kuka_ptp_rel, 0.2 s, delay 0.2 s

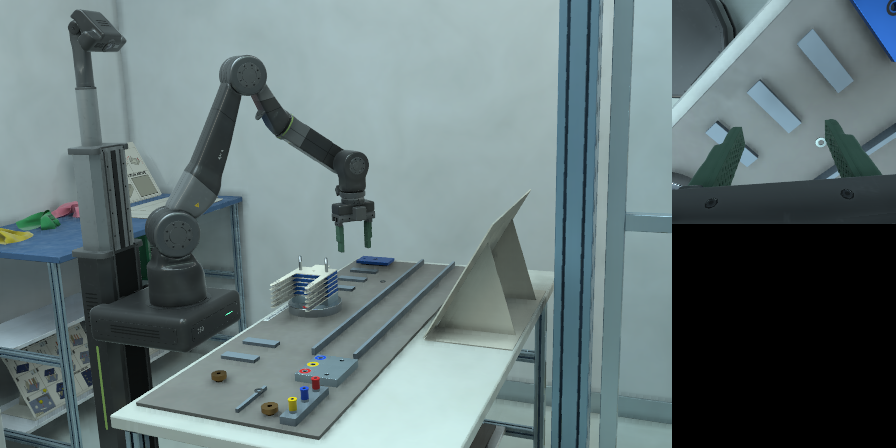R joints -50 36 89 0 55 89, 419 327 104, 0 -1 -100, 62 79 -1, 72. Torso joints 468. Base. Camera 1189 -1470 585, -41 89 -21, 91 41 -4

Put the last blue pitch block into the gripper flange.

PTP_REL {A1 -2.25, A2 3.13, A3 -4.54, A4 -0.05, A5 1.44, A6 -5.90}
